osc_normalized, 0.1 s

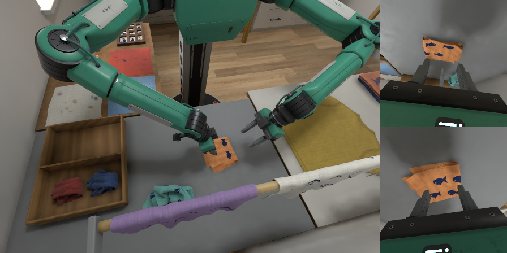R 544 -104 62, 0 41 -91, -100 0 0, 58. L 566 33 111, 0 -58 -82, 100 1 -1, 56. Base. Camera 826 -283 719, -50 15 -85, 24 97 3

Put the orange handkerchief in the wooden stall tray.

[-0.024, 0.025, -0.005, -0.082, -0.007, 0.000, 0.02, 0.004, 0.080, 0.093, 0.009, -0.005, 0.001, 0.07, 0.000, 0.000, 0.000]
